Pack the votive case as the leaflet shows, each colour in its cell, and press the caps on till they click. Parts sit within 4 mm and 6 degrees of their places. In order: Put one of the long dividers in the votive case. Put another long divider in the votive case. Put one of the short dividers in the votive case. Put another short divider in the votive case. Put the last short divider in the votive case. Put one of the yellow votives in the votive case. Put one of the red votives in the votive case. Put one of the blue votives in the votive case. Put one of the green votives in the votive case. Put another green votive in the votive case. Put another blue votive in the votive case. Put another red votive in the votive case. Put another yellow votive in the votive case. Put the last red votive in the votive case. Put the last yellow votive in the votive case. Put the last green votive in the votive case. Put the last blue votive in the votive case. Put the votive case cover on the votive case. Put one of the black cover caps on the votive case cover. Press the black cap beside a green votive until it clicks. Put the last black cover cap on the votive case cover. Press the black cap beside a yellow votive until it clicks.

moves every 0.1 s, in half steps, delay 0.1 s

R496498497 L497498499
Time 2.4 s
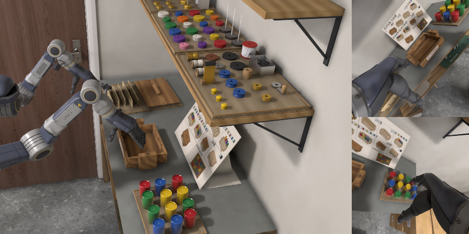C534 R464728536500600500600500494096t515488623i521606624m504606625r487607622l472604602e384731528 L405744643500600500400500506096t515512623i521394624m504394625r487393622l472396602e331752646

hold
Li501500500r500511501l500502501
L498498496i502500500m501500500r500542494l502524507
Li502500500m502500500r502564467l506554496
Lm502500500r503552448l507562468
Lr502523455l504538454
Lr501503476l502512463
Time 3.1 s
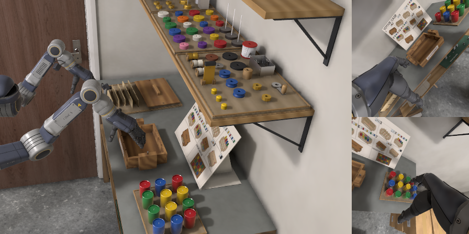C534 R464728536500600500600500494096t515488623i521606624m504606625r487607622l472604602e384731528 L405744643500600500400500506096t515512623i523394624m506394625r489457592l477449598e332752646

Ll500499483
Lt500499500i501502501m500501500r500500496l501500495
Lt500491501i501512501m500509500l500500498
L497498499500498500500t500489501i500514501m500512500
Lt500485501i500512500m500512500l500500499
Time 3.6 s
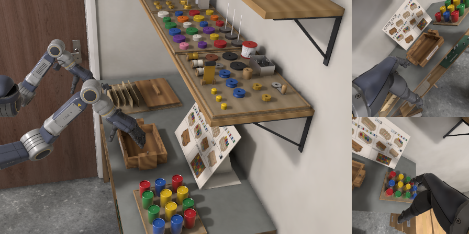C534 R464728536500600500600500494096t515488623i521606624m504606625r487607622l472604602e384731528 L405744643500600500400500506096t515510624i524398625m506396625r490460567l479461560e332752646

Lt500488500i500510499m500512500
Lt500487500i500511500m500512500
Lt500487500i500512500m500512500
Lt500487500i500513500m500512500
Lt500489500i500512500m500512500
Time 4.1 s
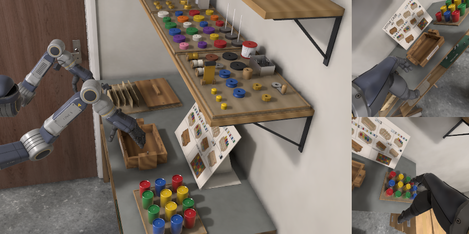C534 R464728536500600500600500494096t515488623i521606624m504606625r487607622l472604602e384731528 L405744643500600499400500505053t515487624i524421625m506418625r490460566l478461560e332752646

L496498497t500491500i500512500m500512500
L496496495t500491500i500511500m500512500
Lt500491500i500505500m500505500
Lt500497500i500504500m500505500
Lt500496500m500504500
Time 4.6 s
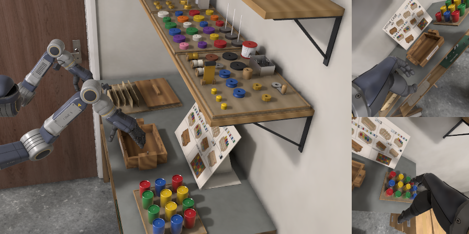C534 R464728536500600500600500494096t515488623i521606624m504606625r487607622l472604602e384731528 L405744643500600499400500505023t515473625i524436625m506434625r490460566l478461560e331752646

Lt500497499i500503499m500503499
Lt500497500i500501500m500502500
Lt500493498i499503499m500504499r500500499 B502506503
Lt501487496i499506498m500507497r500500497l501500497 B506515509
Lt500501500i500499500m500499500r500500501l501500500 B510525515
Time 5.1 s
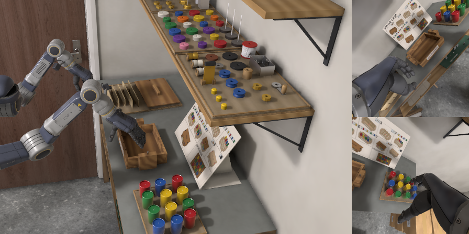C534 R464728536500600500600500494096t515488623i521606624m504606625r487607622l472604602e384731529 L405744644500600500400500505015t515469624i524439625m506438625r490460566l478461560e331752647

R502502510 Lr500500501l500500501 B513533519
B516541523
B518548528
B519553531
B520556533
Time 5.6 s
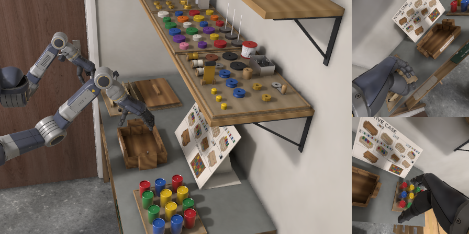C534 R473729572500600500600500503096t515488623i521606624m504606625r487607622l472604602e394731560 L403744673500600500400500496017t515469624i524438625m506437625r490460566l478461560e329752673

B521558534
B522558534
B521556532
B520553531
B518548528
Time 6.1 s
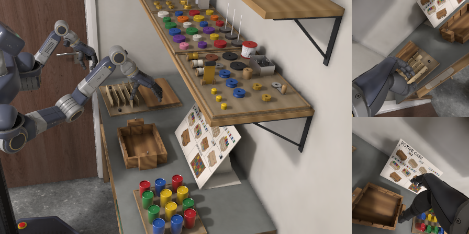C534 R477729618500600499599500515096t515488623i521606624m504606625r487607622l472604602e401731593 L397744711500600499401500484017t515469624i524438625m506437625r490460566l478461560e325752698

B515541524
B512534520
B510525515
B507515509
B503506504
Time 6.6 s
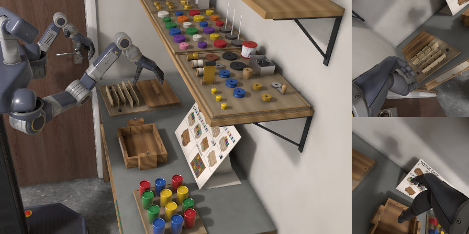C534 R477728653500600499597500523096t515488623i521606624m504606625r487607622l472604602e403731621 L389744738500600499403500476017t515469624i524438625m506437625r490460566l478461560e318752719

hold
hold
hold
hold
hold
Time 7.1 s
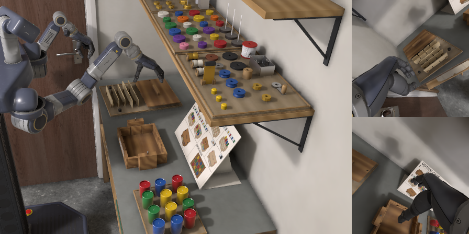C534 R478728654500600500597500524096t515488623i521606624m504606625r487607622l472604602e403731623 L389743739500600500403500475017t515469624i524438625m506437625r490460566l478461560e318752720

L499500498
hold
hold
hold
R506514457500494500500 L518542496
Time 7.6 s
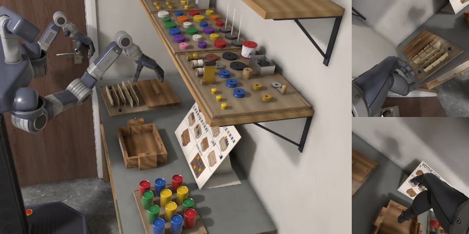C534 R478728655500600500597500524096t515488623i521606624m504606625r487607622l472604602e403731623 L389744739500600499403500475017t515469624i524438625m506437625r490460566l478461560e318752720

R516528417500486500500 L539584495500502500500
R521534399500484500500 L550600489
R520532398500484500500 L552596489502502499500e517558465
R516532399500482500500 L557590489502502499500e519548471
R515532402500482500500 L564584490502502499500e529540477
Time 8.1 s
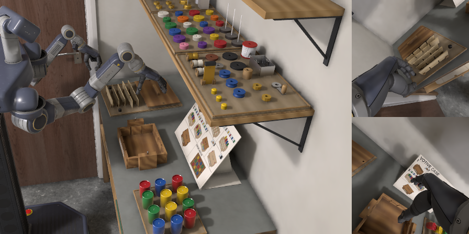C534 R482736633500600500593500536096t515488623i521606624m504606625r487607622l472604602e409742617 L401767738500600499403500476017t515469624i524438625m506437625r490460566l478461560e323768713

R516534404500484500500 L578572487e540528490
R518534403500484500500 L591558486502502499500
R520534402500484500500e536512468 L599540484
R519532400498484501500 L603526484
R517532401500484500500 L608510484501502497500
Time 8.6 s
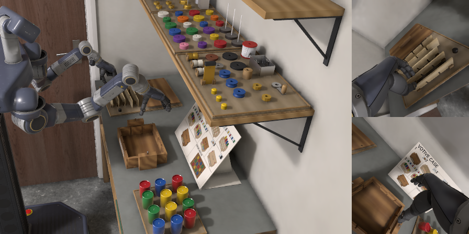C534 R488746607500600500586500550096t515488623i521606624m504606625r487607622l472604602e418748609 L425783735499600500402499478017t515469624i524438625m506437625r490460566l478461560e337771714

R517532401500484500500 L610500485
R517534401500484500500 L610496485501502497500e584464527
R518534403500484500500 L601496485
R518532403500484500500e540500445 L562494491
R517532401500484500500e539496442 L521494497
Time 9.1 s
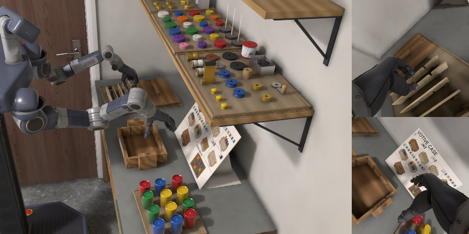C534 R493755580500600500578500563096t515488623i521606624m504606625r487607622l472604602e429750595 L453785731500600500402500480017t515469624i524438625m506437625r490460566l478461560e357763719

R515532402500484500500e538498435 L499494498
R515532402500484500500e535500430 L496496497500500500500
R518534403500484500500e534496426
R520534402500484500500
R518534403500484500500
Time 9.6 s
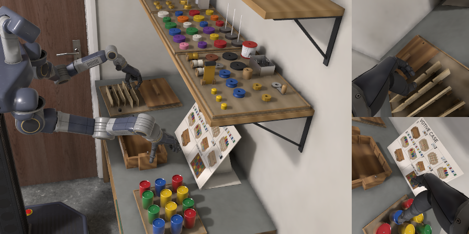C534 R498763557500600500568500573096t515488623i521606624m504606625r487607622l472604602e437749580 L454785731500600500402500480017t515469624i524438625m506437625r490460566l478461560e357763719

R518532403499484498500
R516532404499484498500
R515530411500486500500
R509520445500492500500
R502506481
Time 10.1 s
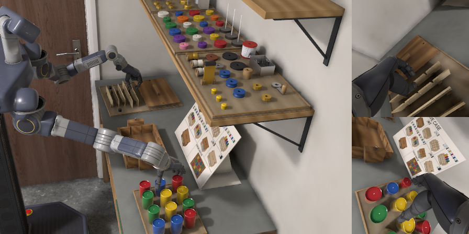C534 R503773531499600500556500583096t515488623i521606624m504606625r487607622l472604602e442747556 L454784731500600500402500480017t515469624i524438625m506437625r490460566l478461560e357763719

hold
R497496504499500498500
hold
R497500499
hold
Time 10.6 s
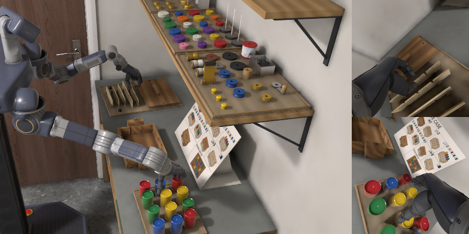C534 R504773529500600500555500584096t515488623i521606624m504606625r487607622l472604602e442746554 L454784731500600500402500480017t515469624i524438625m506437625r490460566l478461560e357763719

hold
R496498497
hold
R497498499
L497498499
hold
L498504501
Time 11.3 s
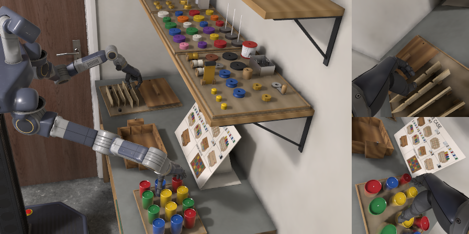C534 R504773528500600500555500584096t515488623i521606624m504606625r487607622l472604602e442746554 L454784731500600500402500480017t515469624i524438625m506437625r490460566l478461560e357763719

L496512502
L496520500
L496526500
L498526501
L498526501
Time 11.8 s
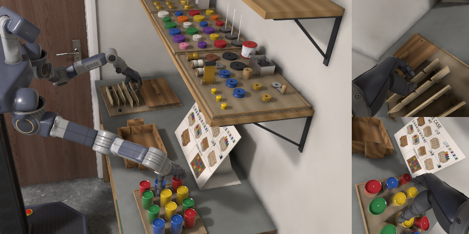C534 R504773528500600500555500584096t515488623i521606624m504606625r487607622l472604602e442746554 L453789731500600500402500480017t515469624i524438625m506437625r490460566l478461560e356765718

L497520499
hold
hold
hold
hold
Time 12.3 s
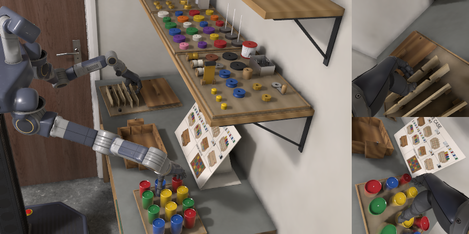C534 R504773528500600500555500584096t515488623i521606624m504606625r487607622l472604602e442746554 L453793732500600500402500480017t515469624i524438625m506437625r490460566l478461560e355767716

hold
L498500501
hold
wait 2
Lt501491499i498507498m499506498
Lt501490499
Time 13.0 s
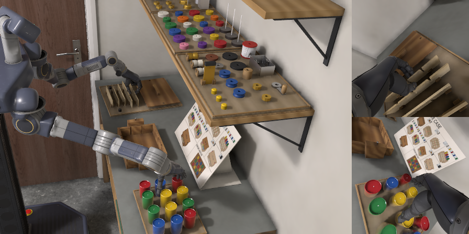C534 R504773528500600500555500584096t515488623i521606624m504606625r487607622l472604602e442746554 L453793732500600500402500480017t515469624i524438625m506437625r490460566l478461560e355767716

Lt501490499i498507498m499506498
Lt501489498i499507497m499506498
Lt501488496i499507497m499505498
Lt501485494m500505498
Lt501484494i499507497m500505498
